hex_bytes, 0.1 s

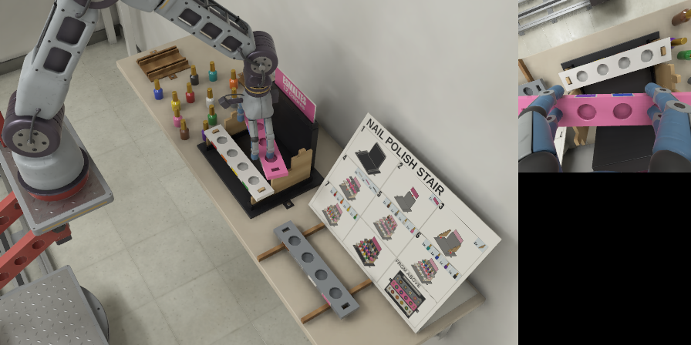R -6 1046 1006, -4 100 -1, -27 0 96, 117, tips 19 -67 147, 18 67 146, -18 73 144, -18 -74 144. Base. Camera 1215, 0 77 64, 100 -1 0

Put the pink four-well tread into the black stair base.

7F9868845811806731116800800800800800800800800800800800800800800800
